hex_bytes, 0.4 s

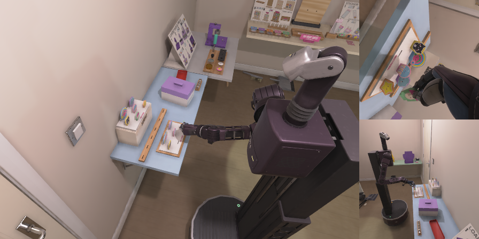R 67 907 781, -25 35 90, -94 15 -31, 0, tips 12 34 103, 20 44 105, 5 45 105, -8 35 47, -18 35 42. Base. Camera 1019, 3 74 67, 100 -4 0

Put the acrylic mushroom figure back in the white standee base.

85A8F777D900AA4A3DFFF8008008008008008008008008007F48117F4800800800800800800
